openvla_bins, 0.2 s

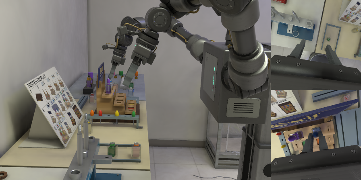R -132 -80 1653, -34 91 22, 2 -23 97, 16. L -25 -32 959, -45 87 22, 2 -24 97, 62. Base. Camera 529, 2 -97 -24

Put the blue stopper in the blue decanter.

128 135 130 128 128 128 0 128 128 128 128 128 128 143 128 128 128
